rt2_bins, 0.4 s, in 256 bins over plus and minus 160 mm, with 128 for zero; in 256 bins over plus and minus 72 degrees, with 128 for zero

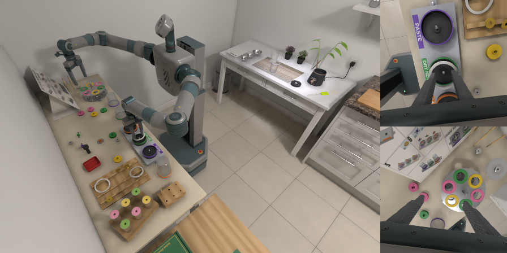R 582 -456 208, 0 0 -100, -78 -62 0, 108. L 484 195 81, 0 0 -100, 100 -1 0, 43. Base. Camera 763 1060 1048, -44 -53 -72, -77 63 0

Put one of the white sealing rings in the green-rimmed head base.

0 128 128 128 128 128 128 40 127 127 108 128 128 128 165 128 128 128
